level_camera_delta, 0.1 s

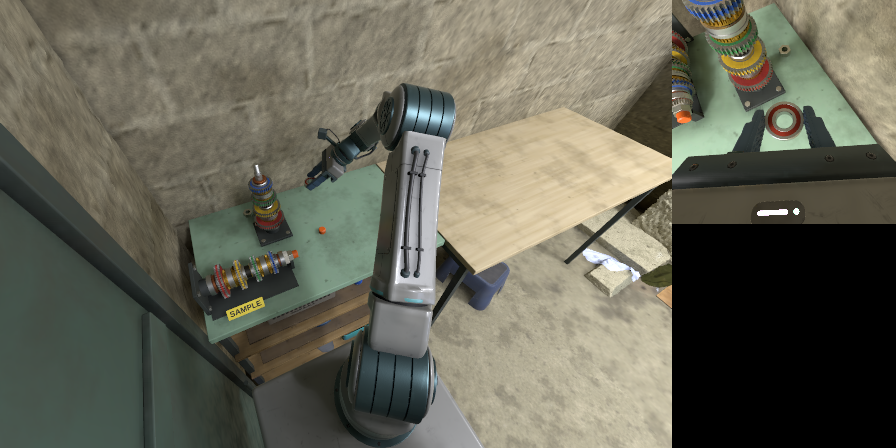R -79 585 692, -71 71 -2, -3 -1 100, 46. Camera 746, 0 75 66, 100 0 0

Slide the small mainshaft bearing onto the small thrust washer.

R473454485500500500490
